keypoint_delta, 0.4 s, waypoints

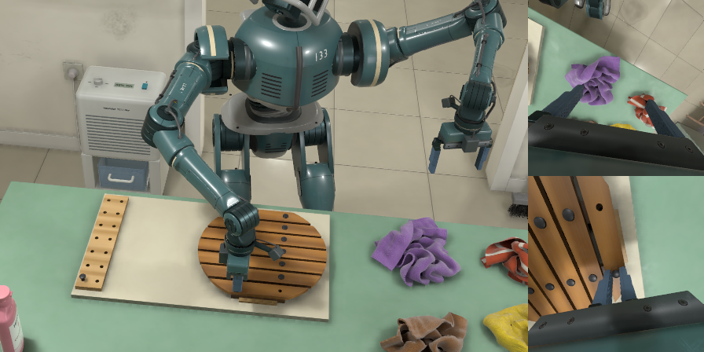R 27 1383 1205, 0 100 0, -7 0 -100, 14. L 544 1200 1450, 0 100 0, 98 0 18, 110. Base. Camera 2218, 4 66 75, 100 -6 0

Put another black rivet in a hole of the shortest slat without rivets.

R500500500501500511499500489 L500500500 B500500500
